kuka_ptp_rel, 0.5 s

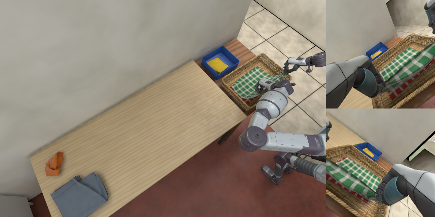R joints 135 57 -103 134 58 -74 78, 619 -145 171, 0 0 -100, 100 9 0, 0, tips 23 47 154, 30 65 155, 6 60 153. L joints 131 57 -101 136 55 -76 80, 610 140 157, 0 0 -100, -100 8 0, 0, tips 20 -49 153, 30 -58 153, 6 -64 155. Torso joints 377. Base. Camera 352 1139 1500, 38 -22 -90, -56 -82 -4

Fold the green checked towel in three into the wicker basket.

R: PTP_REL {A1 -0.76, A2 -1.26, A3 -0.23, A4 -2.65, A5 -1.30, A6 1.00, A7 -0.22}
L: PTP_REL {A1 -0.90, A2 -0.64, A3 0.25, A4 -2.64, A5 -0.94, A6 1.20, A7 -0.87}
SET_torso({t1 -0.8})
